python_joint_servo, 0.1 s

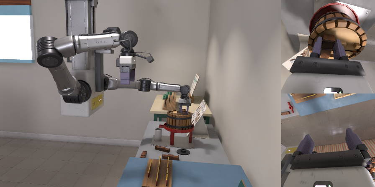R joints -1 126 19 102 129 -97 21, 381 -441 616, 0 0 -100, 0 -100 0, 94. L joints 81 45 -82 57 84 -88 -78, 648 446 273, 0 0 -100, -100 -2 0, 35. Torso joints 386. Base. Camera 604 -1496 749, -15 97 -18, 99 16 2
right.servo_j([-0.013, 2.193, 0.328, 1.783, 2.249, -1.692, 0.366])
right.gripper.move(0.094)
left.servo_j([1.409, 0.789, -1.428, 0.987, 1.464, -1.529, -1.363])
left.gripper.move(0.035)
torso.move(0.386)
base.move(0.000, 0.000, 0.000)

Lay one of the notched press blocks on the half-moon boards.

left.servo_j([1.410, 0.790, -1.428, 0.988, 1.464, -1.530, -1.362])
left.gripper.move(0.044)
